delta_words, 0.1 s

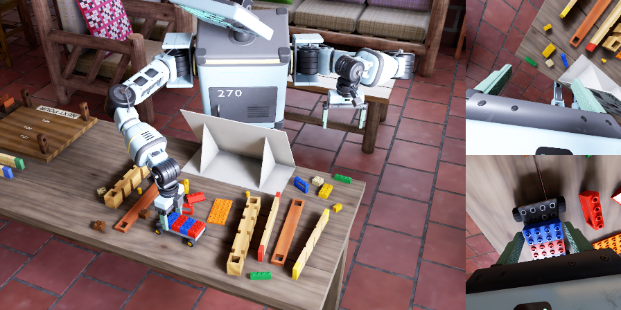R -234 1194 1293, 0 100 1, 47 -1 88, 75. L 351 931 1465, 0 100 0, -100 0 2, 110. Base. Camera 1244, -1 58 81, 100 2 0

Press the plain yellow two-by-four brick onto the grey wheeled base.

R up 4 tipaway 0 L down 3 cw 1 close 28 B500500500
